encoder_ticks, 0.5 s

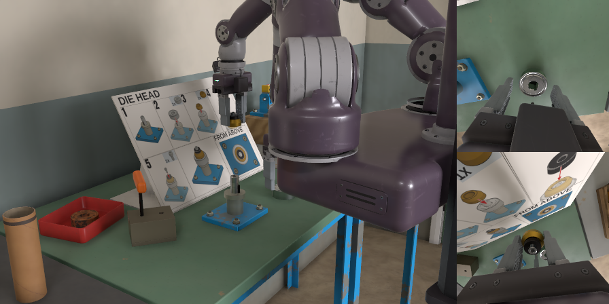R joints -11 45 14 67 0 54 -166, 558 -97 172, 0 0 -100, -7 -100 0, 41. L joints -42 48 24 77 0 30 32, 391 -113 40, 0 0 -100, -18 -98 0, 76. Torso joints 788. Base. Camera -374 733 456, 72 -63 -29, -66 -75 -2
1928,2554,2211,2810,2049,2665,163,41,1565,2600,2321,2929,2051,2389,2412,76,788,0,0,2048

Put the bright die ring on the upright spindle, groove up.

1928,2554,2211,2811,2049,2665,163,35,1565,2640,2327,2904,2051,2369,2406,76,788,0,0,2048
